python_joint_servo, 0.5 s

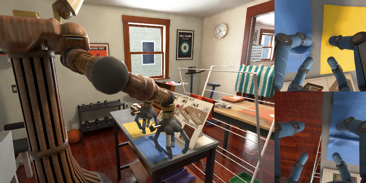R joints 90 85 -116 116 65 -75 -9, 471 -580 61, -1 -17 -98, 74 66 -12, 100, tips 0 -61 179, 60 0 179, 0 60 179, -60 0 179. L joints -19 69 -90 73 70 -94 45, 486 -302 60, 1 17 -99, -67 74 12, 59, tips 0 40 179, 39 0 179, 0 -39 179, -39 0 179. Torso joints 416. Base. Camera -6 -1088 539, 47 86 -22, 87 -49 -3
right.servo_j([1.567, 1.490, -2.020, 2.024, 1.132, -1.307, -0.154])
right.gripper.move(0.100)
right.move_thumb(0.000, -0.061, 0.179)
right.move_index(0.060, 0.000, 0.179)
right.move_middle(0.000, 0.060, 0.179)
right.move_ring(-0.060, 0.000, 0.179)
left.servo_j([-0.332, 1.213, -1.570, 1.279, 1.218, -1.638, 0.787])
left.gripper.move(0.059)
left.move_thumb(0.000, 0.040, 0.179)
left.move_index(0.039, 0.000, 0.179)
left.move_middle(0.000, -0.039, 0.179)
left.move_ring(-0.039, 0.000, 0.179)
torso.move(0.416)
base.move(0.000, 0.000, 0.000)

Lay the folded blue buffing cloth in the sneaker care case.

right.servo_j([1.563, 1.471, -2.035, 2.008, 1.111, -1.300, -0.155])
right.gripper.move(0.113)
right.move_thumb(0.000, -0.066, 0.179)
right.move_index(0.066, 0.000, 0.179)
right.move_middle(0.000, 0.066, 0.179)
right.move_ring(-0.066, 0.000, 0.179)
left.servo_j([-0.337, 1.198, -1.576, 1.260, 1.207, -1.623, 0.776])
left.gripper.move(0.113)
left.move_thumb(0.000, 0.067, 0.179)
left.move_index(0.066, 0.000, 0.179)
left.move_middle(0.000, -0.066, 0.179)
left.move_ring(-0.066, 0.000, 0.179)
